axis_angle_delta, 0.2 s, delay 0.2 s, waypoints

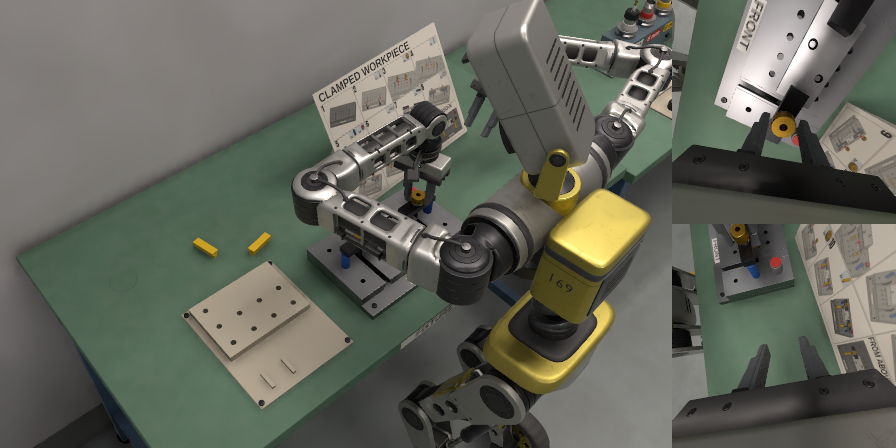R 351 -259 150, 4 50 -86, 100 -8 0, 41. L 324 -18 112, 0 0 -100, 98 20 0, 39. Base. Camera -303 875 1185, 48 -48 -74, -71 -71 1

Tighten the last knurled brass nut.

right position: 0.1 -0.1 0.0; rotation: 0.85 -0.43 0.31 0.1
left position: 0.0 0.0 0.0; rotation: 0.00 0.00 1.00 7.8
base: 0.0 0.0 0.0
